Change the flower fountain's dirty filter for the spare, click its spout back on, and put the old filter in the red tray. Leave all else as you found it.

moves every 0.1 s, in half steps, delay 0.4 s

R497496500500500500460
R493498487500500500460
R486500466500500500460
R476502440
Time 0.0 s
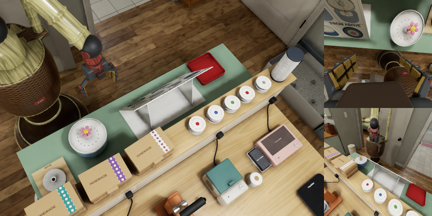C563 R447772408499600500426499433132e372634434

R469502419500500500460
R467504407498500499460
R468506405498500499463
R467506407497494500500
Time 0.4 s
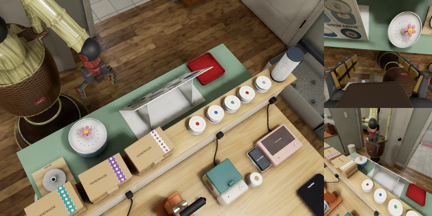C563 R446772403499600501426500433125e372634433

R467506407497486500500
R469508414497478500500
R473508422497472500500
R476508440497472500500
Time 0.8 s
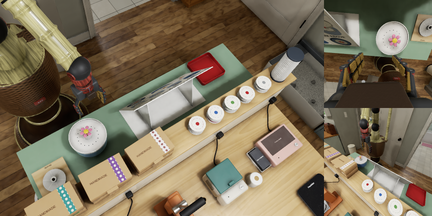C563 R440774384500600501426501433089e372635426

R484504459497478500500
R489502478497486500500
hold
hold
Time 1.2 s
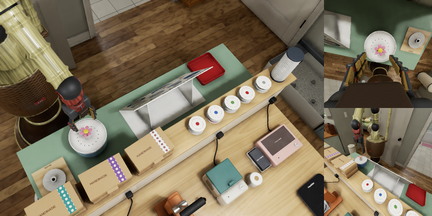C563 R434776367500600501438501422075e373638418

hold
hold
hold
R494494501
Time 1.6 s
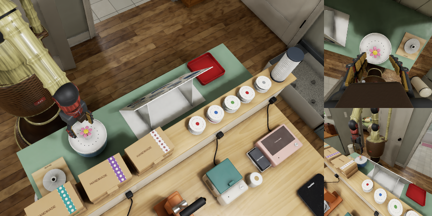C563 R433777363500600500445500417075e373639415

hold
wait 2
R499502502501500498493
R501520506
R501542511
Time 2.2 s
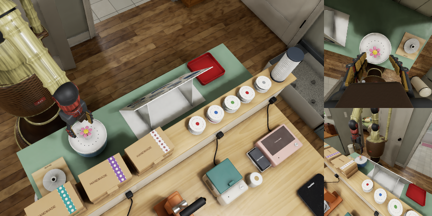C563 R432777363500600500445500417075e373638415

R503560515
R503564515
R500556510498500499463
R498542503
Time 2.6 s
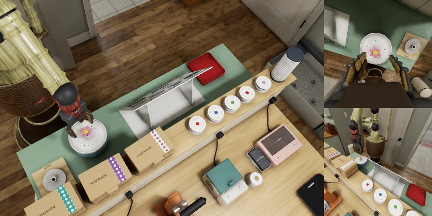C563 R433778363500600500445500417075e373639415

R496522502
hold
hold
hold
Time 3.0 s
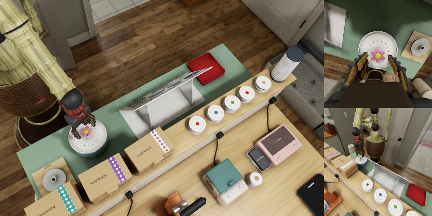C563 R434793366500600500445500417062e380645410

hold
hold
hold
hold
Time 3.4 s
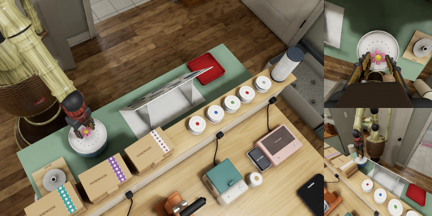C563 R434795366500600500445500417048e381646410

R499480502
R499464502
R497452500
R497454500
R497468500
hold
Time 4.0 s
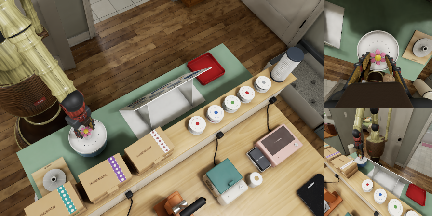C563 R434793366500600500445500417048e379644412

hold
hold
hold
hold
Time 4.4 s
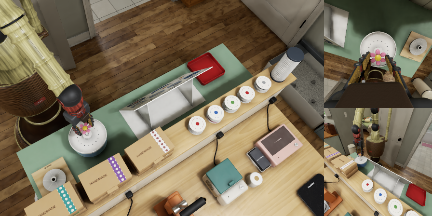C563 R434786366501600500445500417048e377641414

hold
R496498499
hold
hold
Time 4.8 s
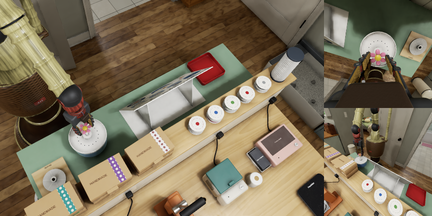C563 R434786366500600500445500417048e377641414

hold
R471496498
R443496491
R413496484
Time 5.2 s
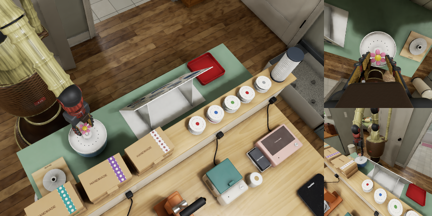C563 R434786366500600500445500417048e377642413

R395496481
R389500478
R391506480
R400524482
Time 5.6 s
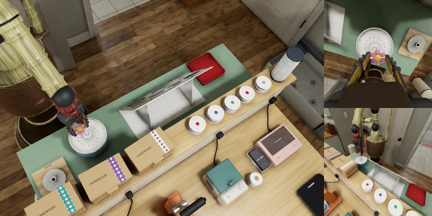C563 R426786365501600500445500417048e373640414

R413548484
R439576490
R467596494
R486604499
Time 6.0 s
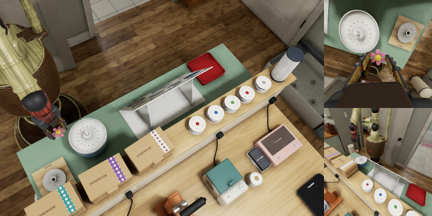C563 R402788360502600500445501417048e361638413

R494598501
R499574502
R499550502
R499530502
